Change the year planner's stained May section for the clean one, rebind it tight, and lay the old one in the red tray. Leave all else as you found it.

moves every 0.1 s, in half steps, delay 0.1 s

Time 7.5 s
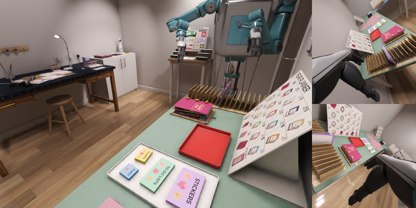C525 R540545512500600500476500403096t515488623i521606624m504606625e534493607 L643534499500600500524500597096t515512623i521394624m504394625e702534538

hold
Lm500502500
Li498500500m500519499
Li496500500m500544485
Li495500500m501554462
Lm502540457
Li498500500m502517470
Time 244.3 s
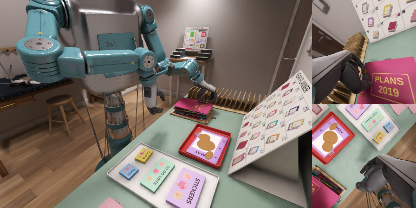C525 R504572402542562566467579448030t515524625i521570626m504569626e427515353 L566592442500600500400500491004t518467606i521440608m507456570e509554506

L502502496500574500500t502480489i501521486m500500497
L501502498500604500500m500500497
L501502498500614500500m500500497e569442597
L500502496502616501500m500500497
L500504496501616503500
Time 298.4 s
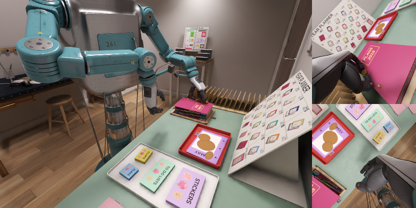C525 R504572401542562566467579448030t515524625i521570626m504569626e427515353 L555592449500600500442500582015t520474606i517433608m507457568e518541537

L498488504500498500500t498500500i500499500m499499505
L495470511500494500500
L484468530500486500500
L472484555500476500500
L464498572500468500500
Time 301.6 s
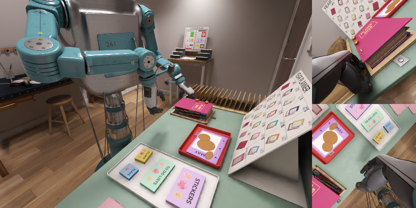C525 R504572401542562566467579448030t515524625i521570626m504569626e427515353 L545606468500600500416500554011t517472607i518435608m506456574e494545547

Lt500496500i501505500
Li501505500
Lt500501499i500502499
L500500500t501497498i501504497m500500498
Lt501493496i501507495m500500497
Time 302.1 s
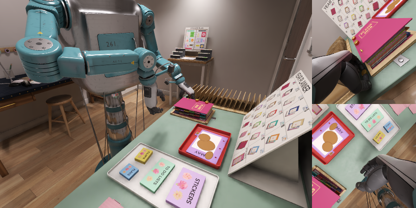C525 R504572401542562566467579448030t515524625i521570626m504569626e427515353 L545606468500600500416500554006t517470606i518440608m506456574e494545547

Lt501492496m500500497
Lt501491496i502509496m500500497
Li502509496m500500497
Lm500500497
Lm500500497
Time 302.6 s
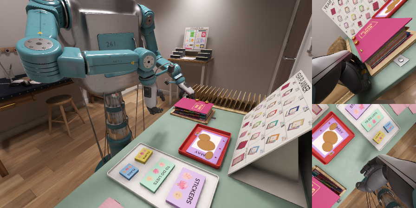C525 R504572401542562566467579448030t515524625i521570626m504569626e427515353 L545606468500600500416500554005t518468606i519440608m506456569e494545547

hold
Lm500500497
L500494500
L500468500500494500500m500500497
L500442500500488500500
L500424500500484500500
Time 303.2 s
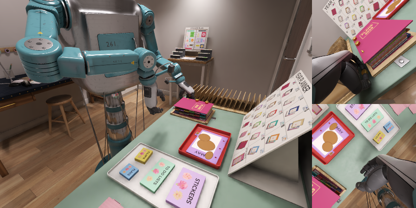C525 R504572401542562566467579448030t515524625i521570626m504569626e427515353 L545601468500600500414500552005t518467606i519440608m506456564e494544547

L499424497500482500500m500499499e504506491
L500444491500474500500e498520471
L501470485502466501500e486534449
L500490480502462501500e479538437
L499498479501462498500
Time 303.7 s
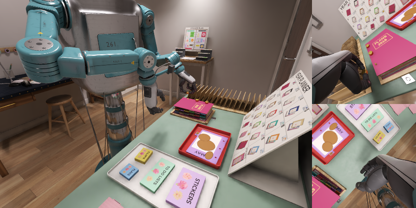C525 R504572401542562566467579448030t515524625i521570626m504569626e427515353 L545587466499600499406500533005t518467606i519440608m506455563e492548542

L499502479501464498500
L499502479500464500500
L499500479502464501500
L498500481502468501500
L499500488500480500500
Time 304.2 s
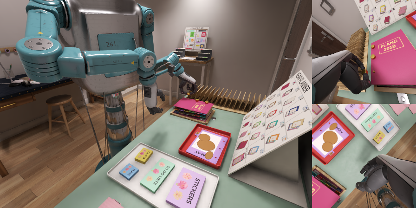C525 R504572401542562566467579448030t515524625i521570626m504569626e427515353 L545587461500600500400500497005t518467606i519440608m506455563e486557521

hold
hold
L497504492e511500501
L494510484e516500499
L496514485
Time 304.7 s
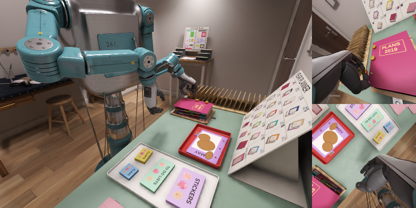C525 R504572401542562566467579448030t515524625i521570626m504569626e427515353 L544588458500600500400500491005t518467606i519440608m506455563e487557520

L498514490
L498512495
L499510497
L500508500
hold
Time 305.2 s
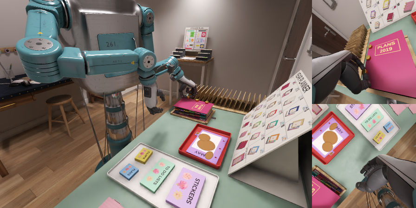C525 R504572401542562566467579448030t515524625i521570626m504569626e427515353 L544591457500600500400500491005t518467606i519440608m506455563e487557519

hold
hold
hold
hold
L500500500500508500500
L502502501500546500500
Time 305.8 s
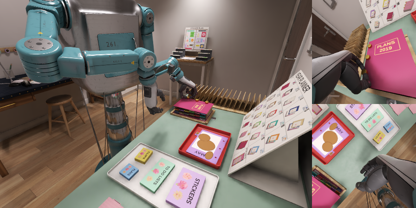C525 R504572401542562566467579448030t515524625i521570626m504569626e427515353 L544592457500600500400500493005t518467606i519440608m506455563e487557520

L503502499500588500500e561460601
L503502499500610500500
L504502497500616500500
L502502496499616502500
L500502496499614502500
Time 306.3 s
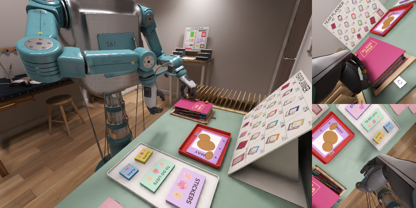C525 R504572402542562566467579448030t515524625i521570626m504569626e427515353 L544592456500600500435500576005t518467606i519440608m506455563e510540545

L500502496499606502500
L500500496499598502500
L501500498499592502500
L503500499500586500500
L502500496500586500500
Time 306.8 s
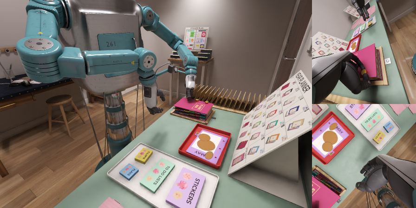C525 R504572401542562566467579448030t515524625i521570626m504569626e427515353 L544592456500600500518500598005t518468606i519440608m506455563e535520544

L502500496500596500500
L500500496500608500500
L498500495500614500500
L497500496500616500500
L497500496500616500500
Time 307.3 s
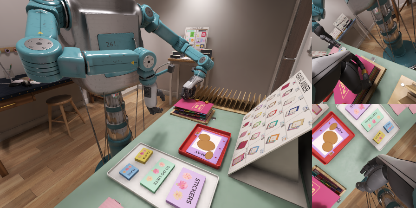C525 R504572402542562566467579448030t515524625i521570626m504569626e427515353 L544592455500600499591500541005t519468606i519440608m506455563e541526525

L497500496502610501500t501493497i501508496e525502405
L499500497503570499500t500497499i500503499
L499500497503520499500t500501500i500499500
L500500500501462498500i500499500
L500500500500416500500t499502500i500498500
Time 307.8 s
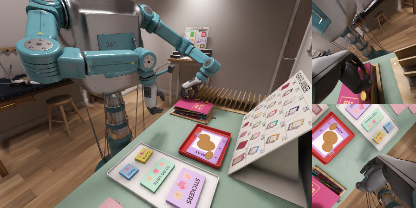C525 R504572401542562566467579448030t515524625i521570626m504569626e427515353 L544592455500600500600500503007t519469607i519439608m506455563e544526515

L502500501500392500500t499503501i500498500
L502500501500386500500t499505500i499494500m500500501
L504500502500386500500t499507501i499494500m500501505
L504500502500388500500t499503499m500502507e479462583
L501500503500394500500m500501507
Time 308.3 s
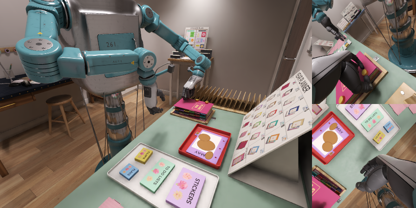C525 R504572401542562566467579448030t515524625i521570626m504569626e427515353 L544592456500600501550499586017t518476607i518432608m506457567e539521538

L499500502497404501500m500500506e466492555
L496500498496408500500e435540545
L497500501498404499500m500499503e408574532
L501500503501396498500t500496500i500504500
L503500504501390498500t500495500i500505500m500500501
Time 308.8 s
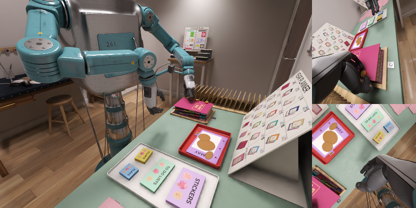C525 R504572401542562566467579448030t515524625i521570626m504569626e427515353 L544592456499600500474500597016t517475606i518432608m506456574e527526548

L505500504501386498500i500505500
L503500504502384496500i500505500
L501500503504384497500t500498500i500505500
L499500502503384499500t500503500i501505500
L497500501503398499500t500501500i500501499e434544387
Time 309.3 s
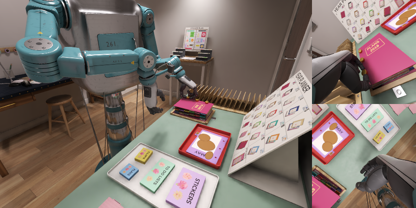C525 R504572401542562566467579448030t515524625i521570626m504569626e427515353 L544592456499600499402499517008t517471606i518440608m506457574e489555527

L496500500503440499500t501496498i501503497m500500498
L497500501503494499500t501492497i501507496m500500497
L500500500503552499500t501492497i502508496m500500497e535482561
L501500498501594498500t501492497i502509496m500500497
L501500498500612500500i501510496m500500497
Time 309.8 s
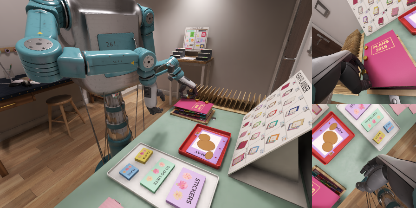C525 R504572401542562566467579448030t515524625i521570626m504569626e427515353 L544592456500600500404500527005t518468606i519441607m506456571e493553531

L501500498500616500500i501510496m500500497
L501502498500616500500t500492496m500500497
L499502497501614503500
L499502497501604503500m500500497
L501502498499596502500
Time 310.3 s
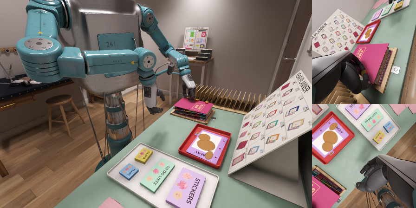C525 R504572402542562566467579448030t515524625i521570626m504569626e427515353 L544592456500600501472499596005t518468607i518441608m506456566e524528548

L503502499500590500500m500500497
L503502499500588500500
L503502499500590500500
L502502496500600500500m500499499
L502500496500612500500
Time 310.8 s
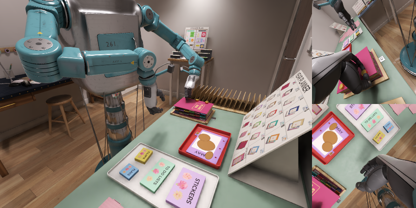C525 R504572401542562566467579448030t515524625i521570626m504569626e427515353 L544592456500600501553499585005t519468606i518441608m506456563e538522538

L500500496499616502500
L500500496499616502500
L500500496500616500500
L500500496500606500500t499495497i501507496
L500500496500562500500t500498499i501502499
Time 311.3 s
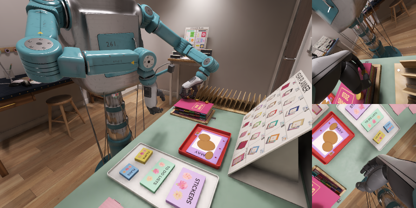C525 R504572402542562566467579448030t515524625i521570626m504569626e427515353 L543592456500600500600500500005t519468606i518441608m506455563e543527515

L500500496500510500500t500501500i500499500e505494489
L502500496501452498500t500502500i500499500
L501500498500410500500t500503501i500498500
L502500501500390500500t500503500i500498500
L504500502500386500500t499506500i499493500m500501502
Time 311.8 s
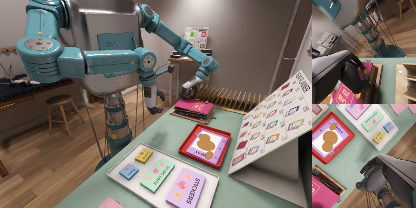C525 R504572401542562566467579448030t515524625i521570626m504569626e427515353 L544592455500600501589500545010t519471607i518438609m506455563e541526525

L504500502500386500500t498506499i499494499m500501506
L504500502498388499500t498502500m500502507
L501500503498396499500m500500506
L497498501497404501500m500499505e459504554
L496498498497404501500m500499504e423552541
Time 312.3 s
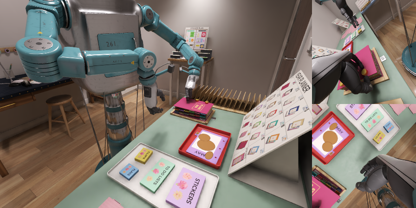C525 R504572401542562566467579448030t515524625i521570626m504569626e427515353 L544592456500600501513499599016t517475607i517432608m506457571e534521545

L498500499498400499500e397582527
L501500503501394498500
L503500504501390498500
L505500504501386498500t500495500i500505500
L502500505501384498500
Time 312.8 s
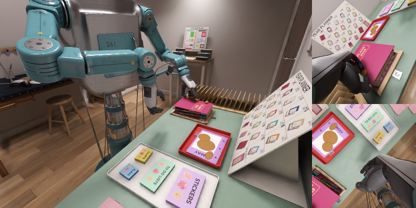C525 R504572401542562566467579448030t515524625i521570626m504569626e427515353 L544592456499600499426500568014t517474607i517433608m506456574e504545542

L498502504503384499500i500505500
L497502501504384500500i501505500e410558372
L496500498503410499500t500503499i500505500e459532403
L497498496503456499500i500505500
L498500499503488499500t500499499i500501499
